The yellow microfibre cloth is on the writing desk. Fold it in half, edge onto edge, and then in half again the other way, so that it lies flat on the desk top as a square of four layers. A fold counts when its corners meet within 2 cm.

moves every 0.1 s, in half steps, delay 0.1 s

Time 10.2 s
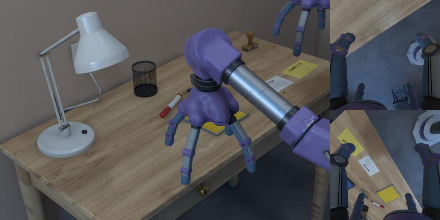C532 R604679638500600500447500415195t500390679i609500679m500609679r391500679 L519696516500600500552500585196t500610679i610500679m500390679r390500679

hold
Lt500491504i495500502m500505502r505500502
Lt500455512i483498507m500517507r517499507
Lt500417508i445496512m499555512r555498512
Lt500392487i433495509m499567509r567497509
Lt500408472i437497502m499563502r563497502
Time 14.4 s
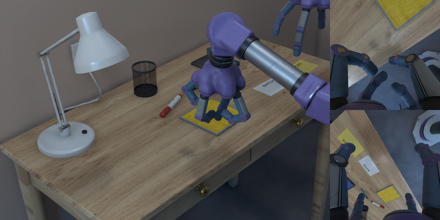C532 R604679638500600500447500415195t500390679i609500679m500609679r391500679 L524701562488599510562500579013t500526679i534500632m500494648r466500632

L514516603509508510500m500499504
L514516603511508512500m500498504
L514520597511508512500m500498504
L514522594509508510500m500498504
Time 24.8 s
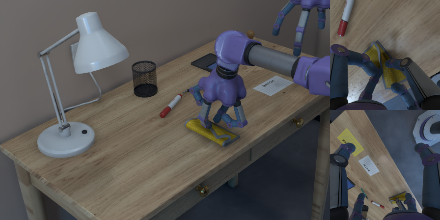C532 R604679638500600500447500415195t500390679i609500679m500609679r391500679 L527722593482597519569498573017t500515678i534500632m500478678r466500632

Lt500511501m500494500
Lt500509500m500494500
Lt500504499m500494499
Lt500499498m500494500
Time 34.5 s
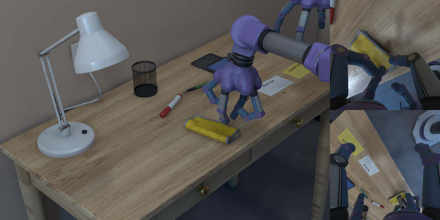C532 R604679638500600500447500415195t500390679i609500679m500609679r391500679 L538719590481598499561513578018t500527677i534500632m500489677r466500632

Lm500494500
Lm500494500
Lm500494500
Lm500494500
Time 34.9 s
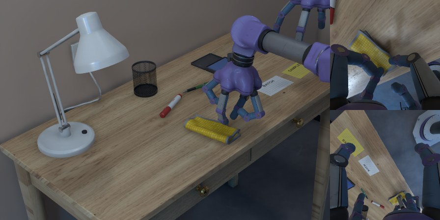C532 R604679638500600500447500415195t500390679i609500679m500609679r391500679 L538719590481598499561513578025t500527677i534500632m500483677r466500632

Lm500494500
Lm500494500
Lm500494500
L500500500500498500500m500494500
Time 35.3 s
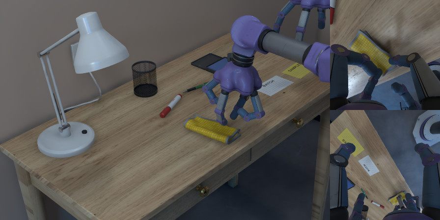C532 R604679638500600500447500415195t500390679i609500679m500609679r391500679 L538719590481598499561513578031t500527677i534500632m500476677r466500632

L500498497501490499500m500493500
L500496494503480497500m500492501
L500496494503472497500m500491502
L500494494504466496500m500490502
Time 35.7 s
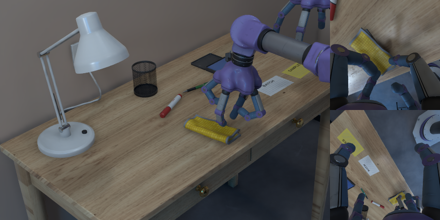C532 R604679638500600500447500415195t500390679i609500679m500609679r391500679 L538719590482598498556511582039t500527677i534500632m500468677r466500632

L502492493503464495500m500490501
L502494490503464495500
L501494492504464496500
L501494492506462495500
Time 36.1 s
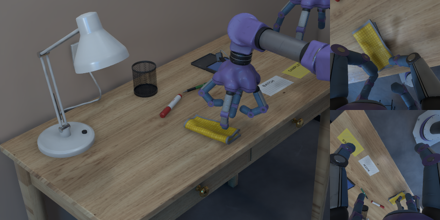C532 R604679638500600500447500415195t500390679i609500679m500609679r391500679 L539717588486599497533508594050t500527677i534500632m500457678r466500632

L501494492506462495500
L501492492504464496500
L503494492504464496500
L502492493504464496500
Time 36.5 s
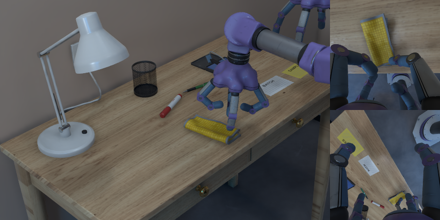C532 R604679638500600500447500415195t500390679i609500679m500609679r391500679 L539716586490599498506503600052t500527677i534500632m500456678r466500632

L501494492505464493500
L501492492505464493500
L502494490504464496500
L503494492504464496500
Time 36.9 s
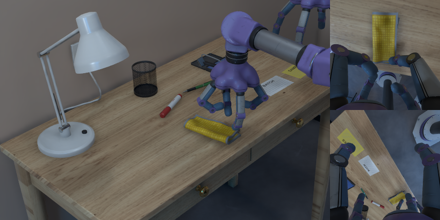C532 R604679638500600500447500415195t500390679i609500679m500609679r391500679 L539714585494600499478500598052t500527677i534500632m500456678r466500632

L503494492504464496500
L501492492504464496500
L502494490505464493500
L501494492505464493500
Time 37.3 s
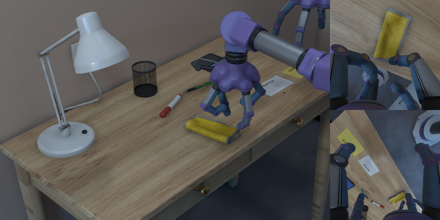C532 R604679638500600500447500415195t500390679i609500679m500609679r391500679 L540713583497600502453497588052t500527677i534500632m500456678r466500632

L501494492504464496500
L502494493504464496500
L502496493504468496500
L500496494503476497500
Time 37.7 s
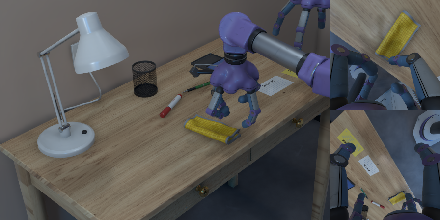C532 R604679638500600500447500415195t500390679i609500679m500609679r391500679 L540712581500600505431496572052t500527677i534500632m500456678r466500632

L502498496500486497500
hold
hold
L495518507500498500500
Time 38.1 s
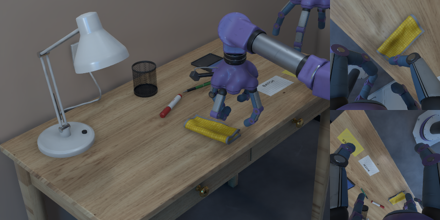C532 R604679638500600500447500415195t500390679i609500679m500609679r391500679 L541711580501600506422497563052t500527677i534500632m500456678r466500632

L489536515499496499500
L489548515
L492550512499498499500
L498548507
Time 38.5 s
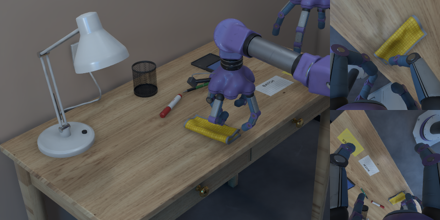C532 R604679638500600500447500415195t500390679i609500679m500609679r391500679 L539717583502600505421498562052t500527677i534500632m500456678r466500632

L498536504
L500528500
L499524501
hold
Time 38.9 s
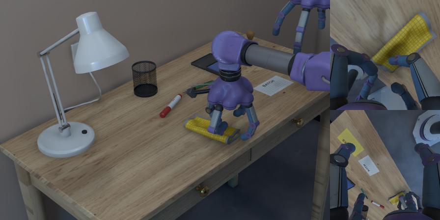C532 R604679638500600500447500415195t500390679i609500679m500609679r391500679 L539726583502600504421499561052t500527677i534500632m500456678r466500632

L500504500
hold
hold
Lt500494503m500506501
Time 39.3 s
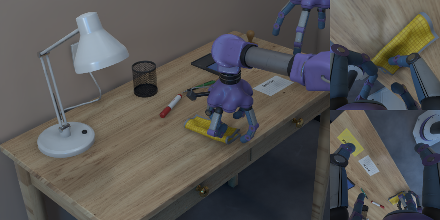C532 R604679638500600500447500415195t500390679i609500679m500609679r391500679 L539727584502600505421498561051t500526676i534500632m500456678r466500632

Lt500495504
Lt500495503m500506501
Lt500493501m500506501
Lt500489498m500506501
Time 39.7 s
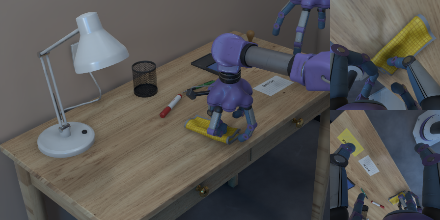C532 R604679638500600500447500415195t500390679i609500679m500609679r391500679 L538727584501600505421498561040t500520679i534500632m500461679r466500632

Lt500488497m500506501
Lt500489496m500506501
Lm499506500
L501506499500500500500m499506500
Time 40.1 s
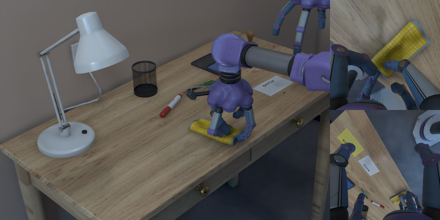C532 R604679638500600500447500415195t500390679i609500679m500609679r391500679 L539727584502600505421498561021t500507676i534500632m500467681r466500632

Lm498506500
Lm498506500
Lm498506500
Lm499506500
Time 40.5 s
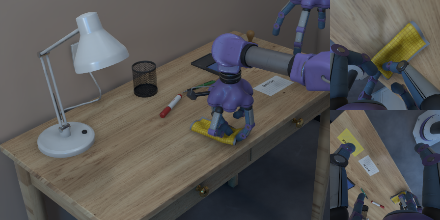C532 R604679638500600500447500415195t500390679i609500679m500609679r391500679 L539727583502600505421499561012t500504675i534500632m500472681r466500632

Lm500506500
L499502501m500506500
Lm501506500
L500502500m502506500
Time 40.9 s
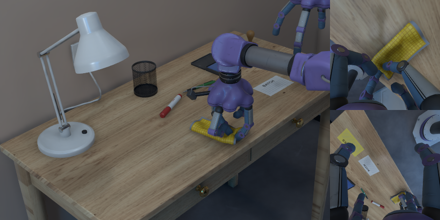C532 R604679638500600500447500415195t500390679i609500679m500609679r391500679 L539727584502600505421499561009t500504675i534500632m499476682r466500632

Lm502506499
Lm502509498
hold
Lm501512495
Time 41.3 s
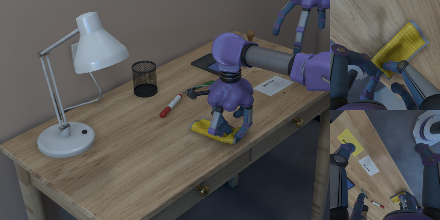C532 R604679638500600500447500415195t500390679i609500679m500609679r391500679 L539726584502600505421499561007t500505676i534500632m500479683r466500632

Lm500513493
hold
Lm500512494
hold
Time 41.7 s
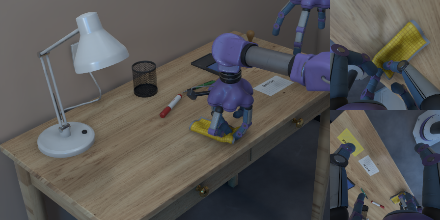C532 R604679638500600500447500415195t500390679i609500679m500609679r391500679 L539727584502600505421499561004t500506676i534500632m501483681r466500632

Lm500512494
hold
Lm500513494
hold
Lm500513493
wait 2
L493486504503500503500
L485470510505500506500
L479464516508500509500m500513493
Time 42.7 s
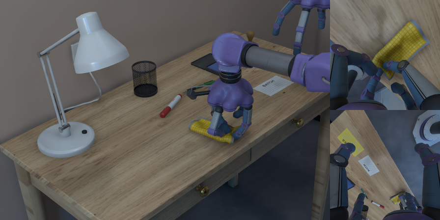C532 R604679638500600500447500415195t500390679i609500679m500609679r391500679 L538726584501600506421498561003t500506676i534500632m501483681r466500632

L476466518508500512500
L472472522510500515500
L467478526512500516500
L464486526513500515500
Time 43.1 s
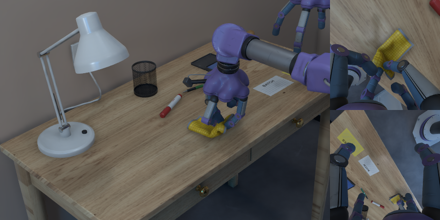C532 R604679638500600500447500415195t500390679i609500679m500609679r391500679 L533719588493599512421487560004t500507677i534500632m501484681r466500632

L464490526513500515500
L469500522512500516500
L475504520509500513500
L487506512507500507500
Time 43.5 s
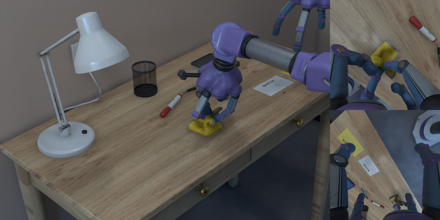C532 R604679638500600500447500415195t500390679i609500679m500609679r391500679 L525716594482596520424473559004t500507677i534500632m501484681r466500632

hold
hold
hold
hold
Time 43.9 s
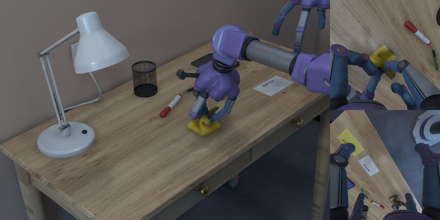C532 R604679638500600500447500415195t500390679i609500679m500609679r391500679 L523717595479595523425469558004t500507677i534500632m501484681r466500632

L497498503
L496494504
hold
hold
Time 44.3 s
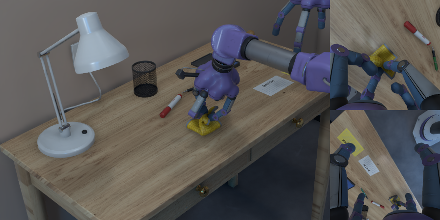C532 R604679638500600500447500415195t500390679i609500679m500609679r391500679 L523717596479595523425469558004t500507677i534500632m501484681r466500632

hold
Lt500511503m499494501
hold
Lt500511502
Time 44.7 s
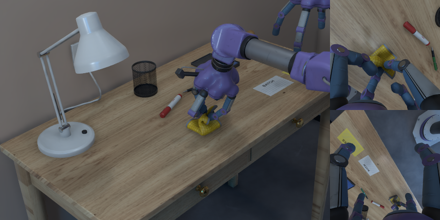C532 R604679638500600500447500415195t500390679i609500679m500609679r391500679 L523716596479595523425469558010t500513679i534500632m501483681r466500632

Lt500511502m499494500
Lt500511501m500494500
Lt500511501m500494500
Lt500511501m500494500
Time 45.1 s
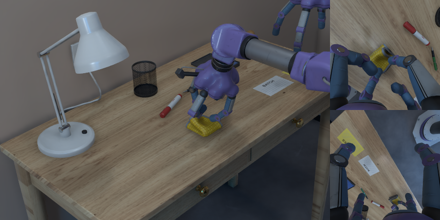C532 R604679638500600500447500415195t500390679i609500679m500609679r391500679 L523716596479595523425469558032t500527681i534500632m500476681r466500632

Lt500511500m500494500
Lt500511500m500494500
Lt500511499m500494500
Lt500511499m500494499
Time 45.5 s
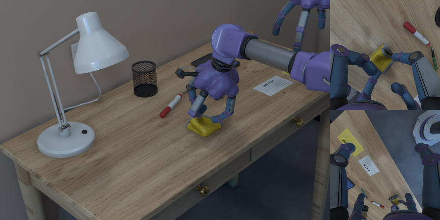C532 R604679638500600500447500415195t500390679i609500679m500609679r391500679 L523716596479595523425469558052t500540681i534500632m500469681r466500632

Lt500508499m500494499
L499496501t500503498m500494499
L494478502t500499497m500494499
L487462506501500501500t500497498m500494499
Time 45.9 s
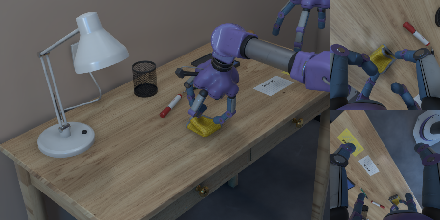C532 R604679638500600500447500415195t500390679i609500679m500609679r391500679 L522716596479595523425469558067t500549679i534500632m500462680r466500632

L466470506506500510500t500499499m500493499
L446488505512500516500t500502501m500493500
L443502499513500518500
L452504500513500515500
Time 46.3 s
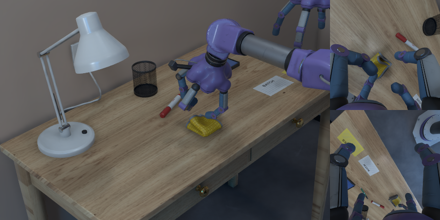C532 R604679638500600500447500415195t500390679i609500679m500609679r391500679 L514710597471592528427460556074t500548678i534500632m500454679r466500632

L474506501509500510500
hold
L500500500
hold
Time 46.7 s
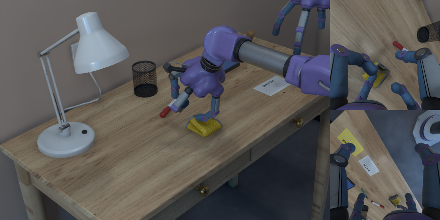C532 R604679638500600500447500415195t500390679i609500679m500609679r391500679 L509711597466588533430453554077t500549679i534500632m500453679r466500632

L497502500
L490504506503500503500
L484506512504500504500
L488518511504500504500
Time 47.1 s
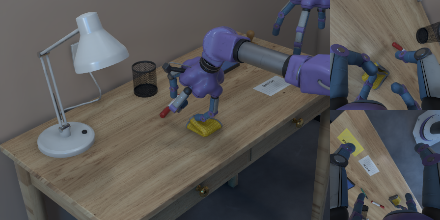C532 R604679638500600500447500415195t500390679i609500679m500609679r391500679 L507712598465587534431451553077t500550679i534500632m500453679r466500632

L496532504
L500536500
L500528500500500500500
L500518500
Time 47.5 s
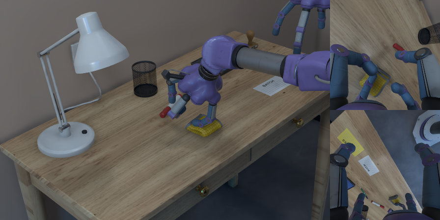C532 R604679638500600500447500415195t500390679i609500679m500609679r391500679 L506718599464586535431450553077t500550679i534500632m500453679r466500632

hold
hold
hold
L500476500
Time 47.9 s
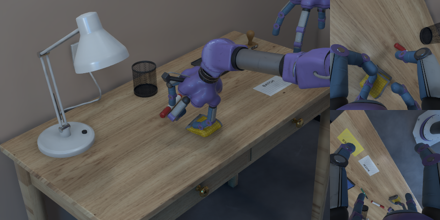C532 R604679638500600500447500415195t500390679i609500679m500609679r391500679 L506719599464586535431450553077t500550679i534500632m500453679r466500632

L500452497
L508444488499500499500
L517448477
L520452469497500497500
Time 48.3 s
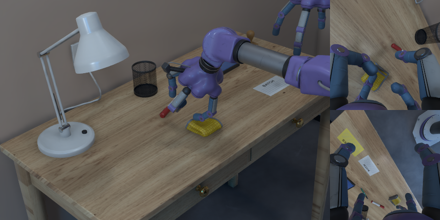C532 R604679638500600500447500415195t500390679i609500679m500609679r391500679 L507710598464587534431451553077t500549679i534500632m500453679r466500632

L531460454496500496500
L540466440495500494500
L550470427493500493500
L551466422493500493500
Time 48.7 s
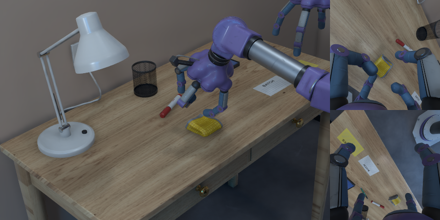C532 R604679638500600500447500415195t500390679i609500679m500609679r391500679 L515701587467589533430454554077t500549679i534500632m500453679r466500632

L553468421492500491500
L551470422492500491500
L542474433493500493500
L533480450495500494500
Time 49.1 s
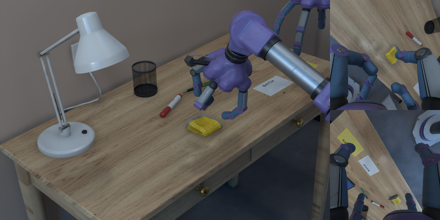C532 R604679638500600500447500415195t500390679i609500679m500609679r391500679 L526694570471591529428459556077t500549679i534500632m500453679r466500632

L520488469495500494500
L509496486
hold
hold
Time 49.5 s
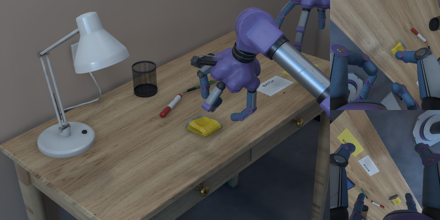C532 R604679638500600500447500415195t500390679i609500679m500609679r391500679 L530692564473592527427462556077t500549679i534500632m500453679r466500632

L499500501500500500500
hold
L500500500
hold
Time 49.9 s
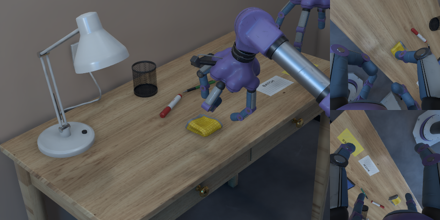C532 R604679638500600500447500415195t500390679i609500679m500609679r391500679 L530692564473593527427462556077t500549679i534500632m500453679r466500632

hold
hold
hold
hold
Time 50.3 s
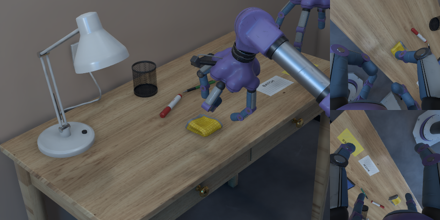C532 R604679638500600500447500415195t500390679i609500679m500609679r391500679 L530692564473593527427462557077t500549679i534500632m500453679r466500632

done
